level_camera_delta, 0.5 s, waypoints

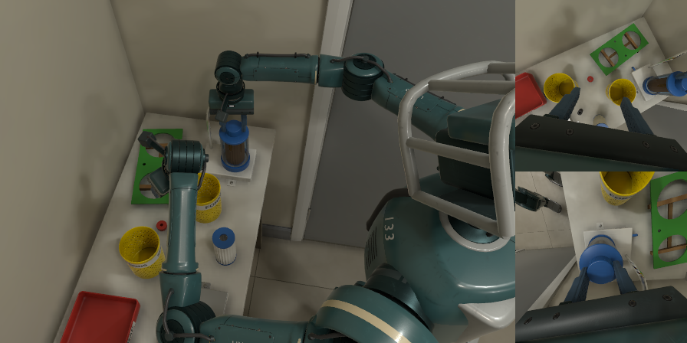R -58 927 774, 1 100 -1, -100 1 0, 43. L -185 841 541, -28 91 32, 75 0 66, 74. Base. Camera 1106, 1 83 56, 100 -1 0

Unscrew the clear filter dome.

R499500500498373502490 L500500500 B500500500
